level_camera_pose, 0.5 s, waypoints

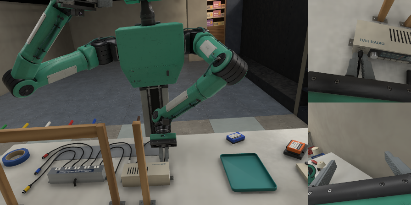R -181 -56 703, 65 7 -75, -74 -16 -66, 110. L -9 561 728, -3 60 -80, -100 0 4, 10. Camera 589, -3 37 93, 100 9 0
R455486426565507425426484434110 L498640432497560420400500504010

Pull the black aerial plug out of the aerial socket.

R455486426565507425426483434110 L498642441497560420400500504000
